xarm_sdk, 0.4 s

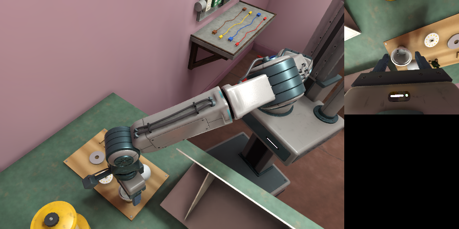R 697 56 66, -1 0 -100, 13 -99 0, 74. Camera 791 342 738, -39 -53 -75, -85 52 9
arm.set_servo_cartesian([696.6, 56.5, 66.3, -179.9, 0.5, 7.4])
arm.set_gripper_position(569)

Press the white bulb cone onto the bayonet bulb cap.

arm.set_servo_cartesian([696.7, 56.5, 66.5, -179.9, 0.5, 7.4])
arm.set_gripper_position(306)
